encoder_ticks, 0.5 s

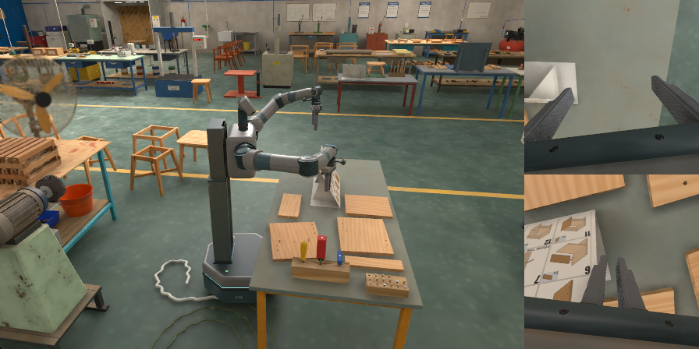R joints 101 40 -101 108 -83 84 -83, 581 -191 148, 0 0 -100, -50 -87 0, 16. L joints 120 59 -96 95 -72 108 -142, 561 418 358, 0 0 -100, 0 100 0, 128. Torso joints 624. Base. Camera 211 -2187 1220, -2 90 -44, 100 1 -1
3200,2499,898,3276,1102,2999,1104,16,3418,2714,955,3126,1226,3280,435,128,624,0,0,2048

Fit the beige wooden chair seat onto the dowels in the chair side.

3200,2499,898,3276,1102,2999,1104,16,3418,2714,955,3126,1226,3280,436,128,624,9,17,2040
